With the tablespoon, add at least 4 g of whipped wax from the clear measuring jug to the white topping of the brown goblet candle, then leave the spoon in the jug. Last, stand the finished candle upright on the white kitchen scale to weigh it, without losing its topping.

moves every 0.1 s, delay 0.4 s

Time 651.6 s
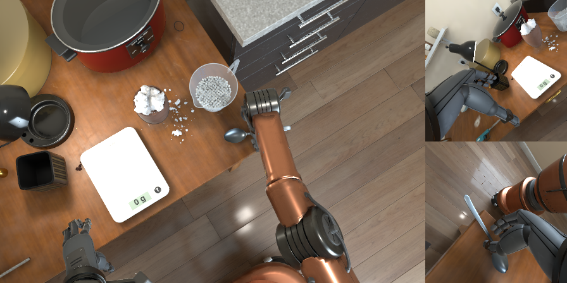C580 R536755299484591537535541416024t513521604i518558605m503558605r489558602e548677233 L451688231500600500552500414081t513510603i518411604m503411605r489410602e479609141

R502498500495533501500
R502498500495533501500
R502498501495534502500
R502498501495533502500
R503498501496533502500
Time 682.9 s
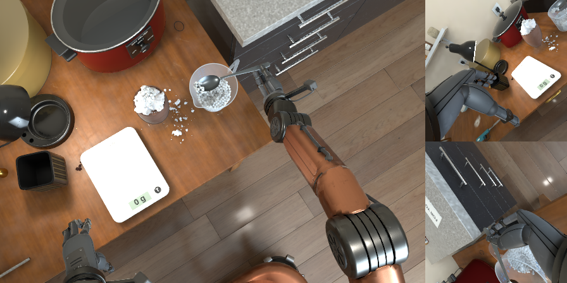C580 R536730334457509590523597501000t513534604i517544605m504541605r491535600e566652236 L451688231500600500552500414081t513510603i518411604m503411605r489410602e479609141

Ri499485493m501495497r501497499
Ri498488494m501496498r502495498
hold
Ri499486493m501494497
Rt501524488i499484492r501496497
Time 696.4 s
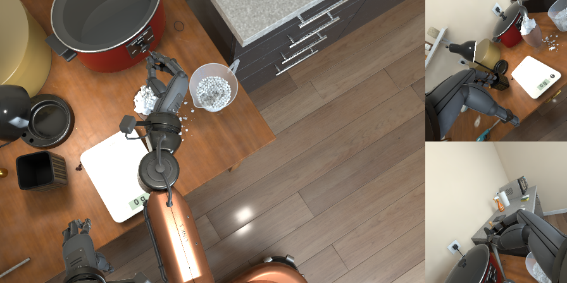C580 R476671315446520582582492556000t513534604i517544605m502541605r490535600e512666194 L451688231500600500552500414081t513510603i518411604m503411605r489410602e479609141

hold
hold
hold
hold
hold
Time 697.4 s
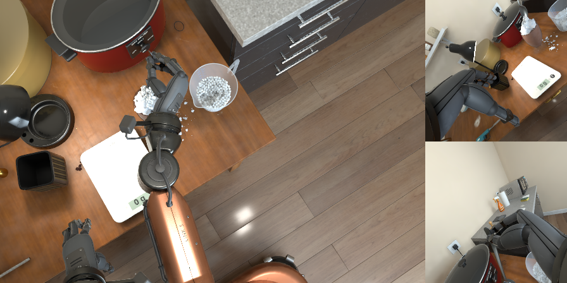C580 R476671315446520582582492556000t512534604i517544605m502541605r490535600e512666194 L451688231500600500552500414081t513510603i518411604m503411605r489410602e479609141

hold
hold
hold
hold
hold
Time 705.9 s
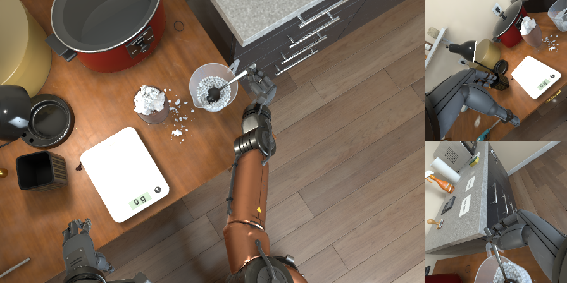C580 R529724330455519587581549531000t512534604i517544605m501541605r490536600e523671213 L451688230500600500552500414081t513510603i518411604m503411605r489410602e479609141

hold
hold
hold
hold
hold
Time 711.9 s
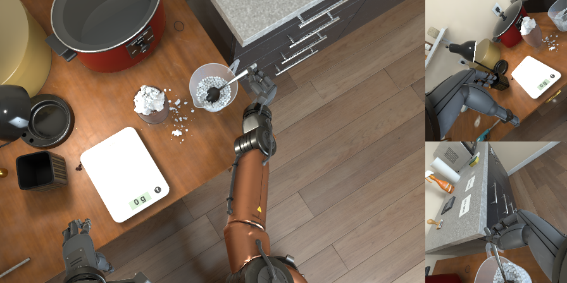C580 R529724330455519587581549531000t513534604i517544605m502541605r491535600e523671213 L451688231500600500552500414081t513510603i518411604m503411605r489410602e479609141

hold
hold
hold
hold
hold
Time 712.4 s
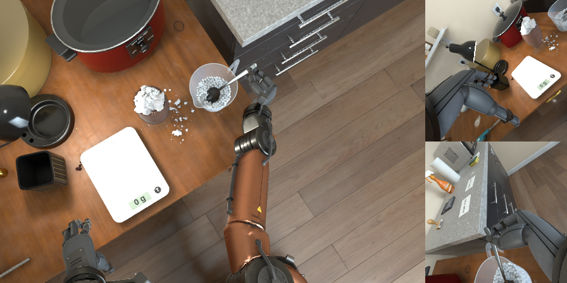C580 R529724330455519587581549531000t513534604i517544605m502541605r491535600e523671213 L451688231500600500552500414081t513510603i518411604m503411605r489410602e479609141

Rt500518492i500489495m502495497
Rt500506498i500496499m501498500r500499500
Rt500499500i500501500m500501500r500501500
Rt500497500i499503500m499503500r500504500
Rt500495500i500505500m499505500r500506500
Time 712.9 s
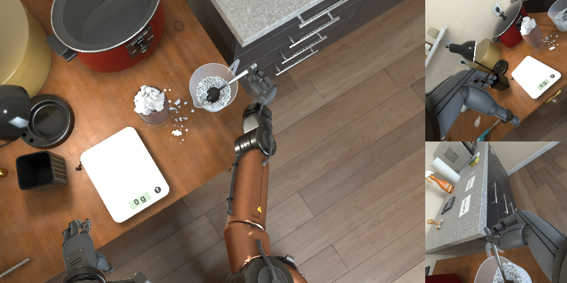C580 R529724330455519587581549531000t513534604i517544605m502541605r491535600e523671213 L451688231500600500552500414081t513510603i518411604m503411605r489410602e479609141

Rt500485500i500516500m499519500r499518502
Rt500487500m501516500r499521502
Rt500491500i500510500m501510500r499517502
Ri500502500m502503500
Ri500499500r500503500
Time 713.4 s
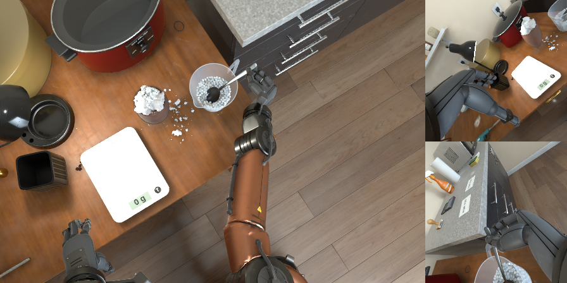C580 R529724330455519587581549531010t513527604i517551605m501549605r490542600e523671213 L451688231500600500552500414081t513510603i518411604m503411605r489410602e479609141

Rr500502500
Rr500501500
hold
hold
hold
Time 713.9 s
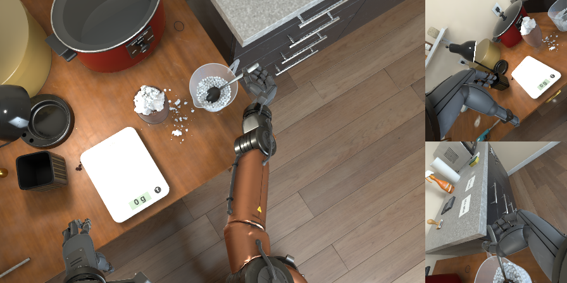C580 R529724330455519587581549531029t513518604i517560605m503559605r489559602e523671213 L451688231500600500552500414081t513510603i518411604m503411605r489410602e479609141

hold
hold
hold
hold
hold
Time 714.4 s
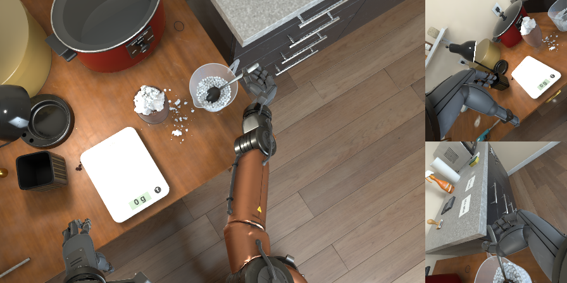C580 R529724330455519587581549531029t513518604i517560605m503559605r489560602e523671213 L451688231500600500552500414081t513510603i518411604m503411605r489410602e479609141

R505498489
R510495479
R512493472e495472486
R512494472
R508496481
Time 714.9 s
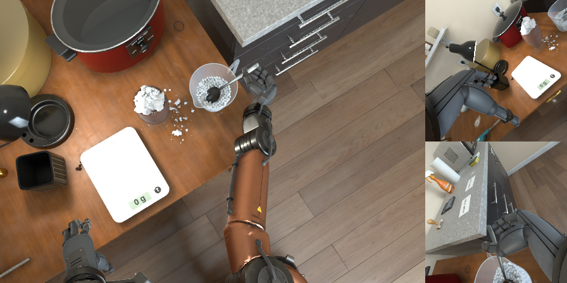C580 R529724330455519587581549531029t513518604i517560605m503559605r489560602e523671213 L451688231500600500552500414081t513510603i518411604m503411605r489410602e479609141

hold
hold
hold
R501500500
hold
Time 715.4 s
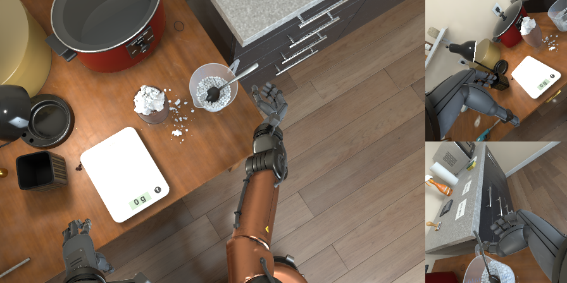C580 R534721318455519587581549531028t513518604i517560605m503559605r489560602e521660207 L451688230500600500552500414081t513510603i518411604m503411605r489410602e479609141

hold
R491498488503494497500t499498500i500503500m500503500r500503500
R480497476507488493500t499486500i500515500m500515500r500513500
R472498472508486492500t500475500i500525500m500524500r500525500
R468499475508486492500t500474499i500525498m500524500r500522500e482514473
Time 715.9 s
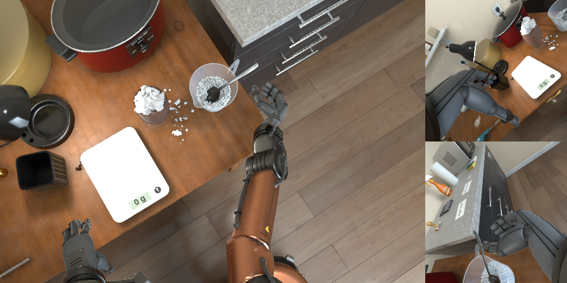C580 R534721318455519587581549531028t513518604i517560605m503559605r489560602e521660207 L451688231500600500552500414081t513510603i518411604m503411605r489410602e479609141

R466499477508486492500i500515498m500517499r500515499e482519472
R466499478508486492500r500508499e485518474
R466498478509486492500i500502500r500505500
R466499478509486492500r500503500
R466499477508486492500
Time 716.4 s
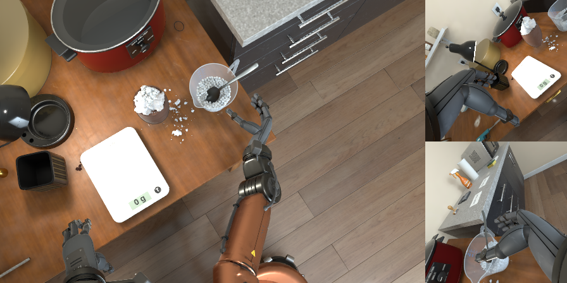C580 R521721306439516578577534553078t513494604i517585605m503584606r489584603e515662197 L451689230500600500552500414081t513510603i518411604m503411605r489410602e479609141

R466500478508486492500e492518477
R464506482508486492500
R464513487507487493500e498518495
R470524498505491495500e501519507 Le500501499
R478533508503495498500e505520519
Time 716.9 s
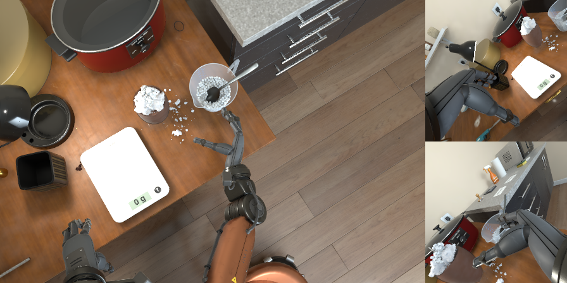C580 R500720293422516560562511578080t512489603i517589604m503589605r489590602e507673181 L451688231500600500552500414081t513510603i518411604m503411605r489410602e479609141

R483537514e509516529
R487537517e512515533
R490530515e512513529
R493524511e510512520
R496511505e506505512
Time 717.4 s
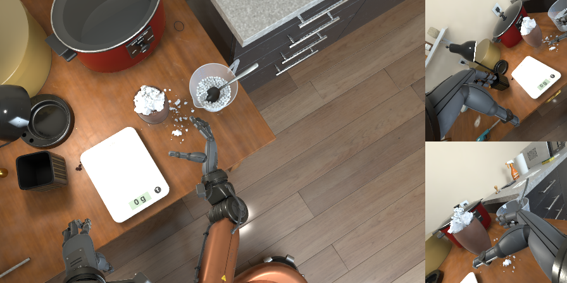C580 R485734292415517550551500586080t512489603i517588604m503589605r489590602e508684186 L451688230500600500552500414081t513510603i518411604m503411605r489410602e479609141

R499504501e502501503
Re500500500
hold
hold
hold
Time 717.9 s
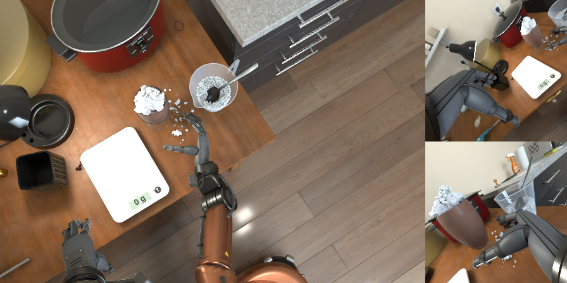C580 R482744297415517550551500586080t512489603i517588604m503589605r489590602e513688196 L451688231500600500552500414081t513510603i518411604m503411605r489410602e479609141

hold
hold
hold
R494500508
R487501516
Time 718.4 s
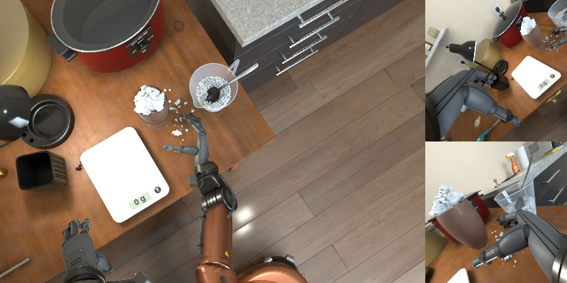C580 R482744297415517550551500586080t512489603i517588604m503589605r489590602e513688196 L451688231500600500552500414081t513510603i518411604m503411605r489410602e479609141

R484503520
R484503519e513509521
R484503516e514508520
R484502514e513512515
R484503511
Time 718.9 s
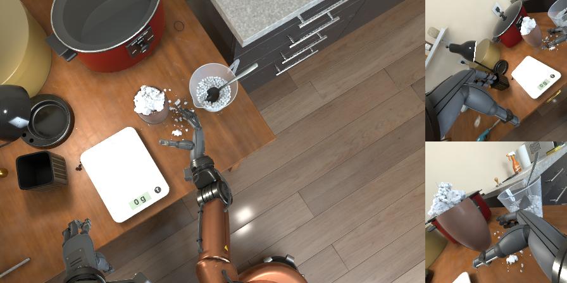C580 R478745302415517550551500586080t512489603i517588604m503589605r489590602e514690199 L451688231500600500552500414081t513510603i518411604m503411605r489410602e479609141

R485503509
R491501506
hold
hold
hold
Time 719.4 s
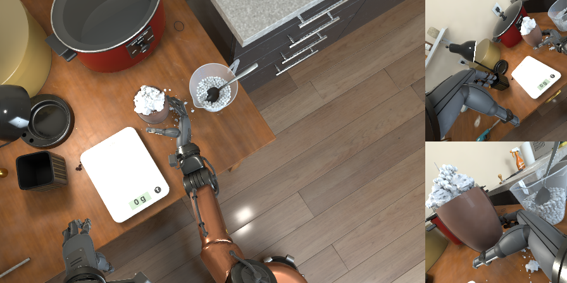C580 R468747310415517550551500586080t512489603i517588604m503589605r489590602e523698209 L451688230500600500552500414081t513510603i518411604m503411605r489410602e479609141

hold
hold
hold
hold
Rt500502501i500498501m501497501r500498500
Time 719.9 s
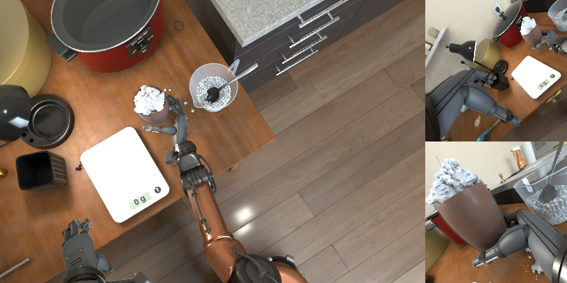C580 R468747311415517550551500586080t512489603i517588604m503589605r489590602e523699210 L451688230500600500552500414081t513510603i518411604m503411605r489410602e479609141

Rt500505501i500495501m501494500r500495500
hold
Rt500505501i500495500m500495500r500495500
Ri500496500m500495500r500495500
Rt500498500i500496500m500495500r500495500
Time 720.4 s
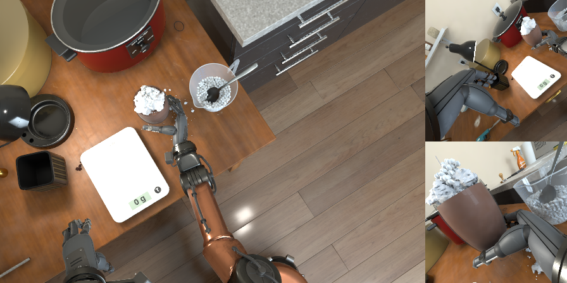C580 R468747311415517550551500586080t512490603i517587605m503588605r489589602e523699210 L451688231500600500552500414081t513510603i518411604m503411605r489410602e479609141

Ri500501500m500495500r500495500
Ri500501500m500495500r500495500
Rm500495500r500495500
Rm500495500r500495500
Rt500504501i500498500m500499500r500497500
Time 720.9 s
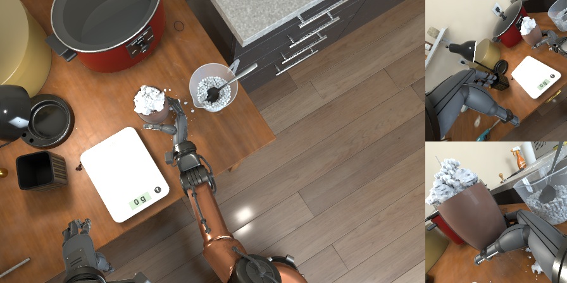C580 R468747311415517550551500586074t512493604i517581605m504579605r489580602e523699210 L451688231500600500552500414081t513510603i518411604m503411605r489410602e479609141

Rt500519503i500490501m500496500
Rt501533502i500483501m500492499
Rt502537500i500480501m500489499
Rt502532499
Rt502532497i500478499m500487498r500498500
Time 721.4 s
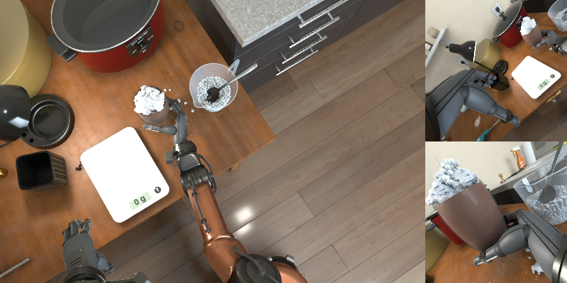C580 R468747311415517550551500586068t512496605i517580606m504575605r489574602e524699210 L451688231500600500552500414081t513510603i518411604m503411605r489410602e479609141

Ri500477499
Rm500486498
hold
hold
hold
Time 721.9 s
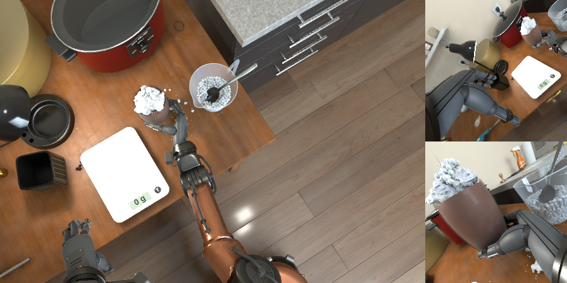C580 R468747310415517550551500586061t512503606i517579606m503575605r489573602e523699210 L451688230500600500552500414081t513510603i518411604m503411605r489410602e479609141

hold
hold
hold
hold
hold
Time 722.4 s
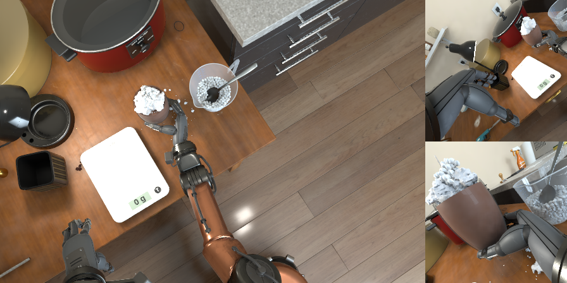C580 R468747311415517550551500586061t512503606i517578606m503574605r489572602e523699210 L451688231500600500552500414081t513510603i518411604m503411605r489410602e479609141

hold
R500494499
R500487499
R500479499t504532497i500479499m500488498
R498474497t508532498m501487498r500495500
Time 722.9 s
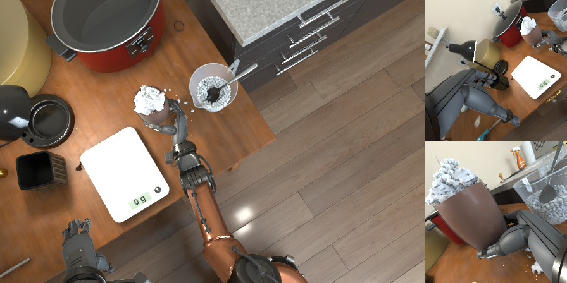C580 R468747311415517550551500586061t512503606i517578606m503574605r489572602e523699210 L451688231500600500552500414081t513510603i518411604m503411605r489410602e479609141

R494475490501499500500
R488480481501497500500
R483488473500496500500
R481495470500496500500t506533497m500488498r500499500e486492477
R480498469500496500500
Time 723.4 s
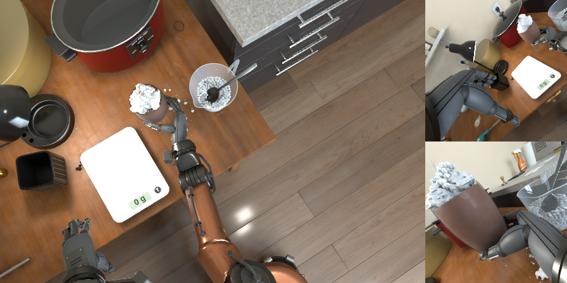C580 R467739309415517550550500586061t510502606i517578606m503574605r489571602e519690206 L451689231500600500552500414081t513510603i518411604m503411605r489410602e479609141

R480498468500496500500
R480497469500495500500
R481498469500495500500
R481498469500496500500e491498479
R481499469500496500500
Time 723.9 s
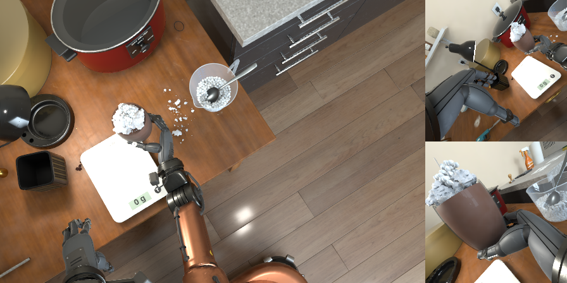C580 R457736293411518543544500590061t511502606i517578606m503574605r489571602e512685195 L450689231500600500552500414081t513510603i518411604m503411605r489410602e479609141

R484502474500496500500
R488505481500497501500
R494509489
R498510496
R501506499
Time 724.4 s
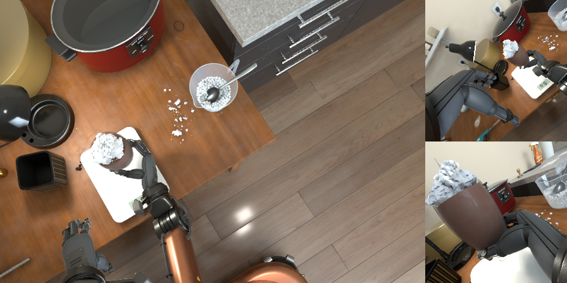C580 R447737278409518536537500593061t511502606i517578606m503574605r489571602e508683186 L450689231500600500552500414081t513510603i518411604m503411605r489410602e479609141

hold
R501498499
hold
hold
R500499500
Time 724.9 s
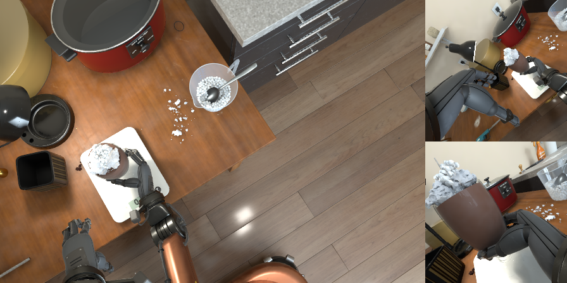C580 R445741274408518534535500594061t511502606i516578606m503574605r489571602e508687184 L450689231500600500552500414081t513510603i518411604m503411605r489410602e479609141

R500500500
R501501500
R501501500
R501501500
R500502500
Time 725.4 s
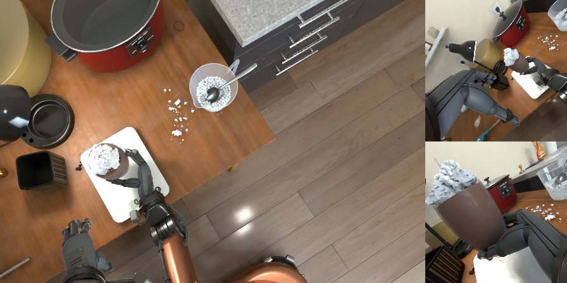C580 R445742275408518534535500594061t511502606i516578606m503574605r489571602e508687185 L450689231500600500552500414081t513510603i518411604m503411605r489410602e479609141

R500498500
R501497499500500500500
hold
hold
hold
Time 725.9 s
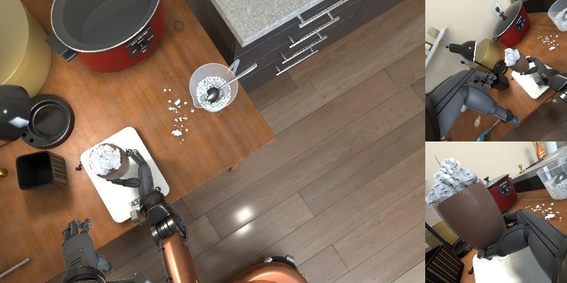C580 R445743275408517535535500594061t512502606i517578606m503574605r489571602e508688185 L451688230500600500552500414081t513510603i518411604m503411605r489410602e479609141

R500498500
R500499500t505528499i500482500m501490499
Rt502511501i500492501m500496500r500499500
Rt500499500i500501500m500501500r500501500
Rt500498500i500503500m500503500r500503500
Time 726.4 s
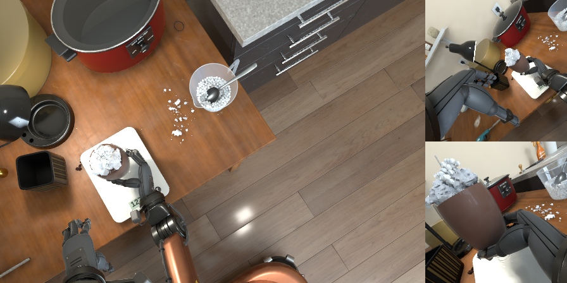C580 R445742275408517534535500594061t512502606i517578606m503574605r489571602e508688185 L450689231500600500552500414081t513510603i518411604m503411605r489410602e479609141

Rt500496500i500504500m500505500r500505500
Rt501493499i501507500m500515500r500515500
Rt502491498i501508499
Rt502492498m500509500
Rt501496499r501506499
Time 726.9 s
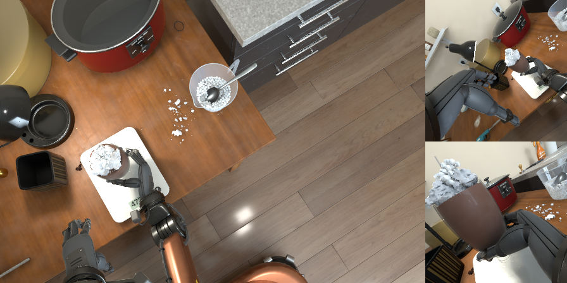C580 R445742275408517534535500594067t511499605i516580605m503576605r489573602e508688185 L451688231500600500552500414081t513510603i518411604m503411605r489410602e479609141

hold
hold
Rr500501500
hold
hold
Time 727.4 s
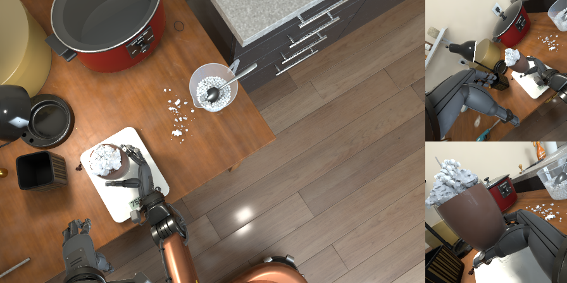C580 R445742275408517534535500594080t513489603i517588605m503590606r490589602e508688185 L451688230500600500552500414081t513510603i518411604m503411605r489410602e479609141

R511498496
R522496492
R528494489
R531493488
R532489487e496481485 Le500500500
